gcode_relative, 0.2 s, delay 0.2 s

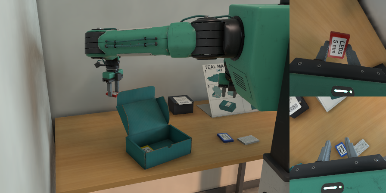R 386 28 214, 52 -15 -84, -28 -96 0, 36. L 629 556 157, 1 1 -100, 76 -65 0, 44. Base. Camera -785 533 649, 93 -9 -34, -10 -99 0

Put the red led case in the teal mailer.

T1 G91 G1 X0.7 Y-0.2 Z-0.3
T2 G91 G1 X-30.1 Y-11.3 Z31.7 A0.3 B-0.2 C-2.2 S34.2
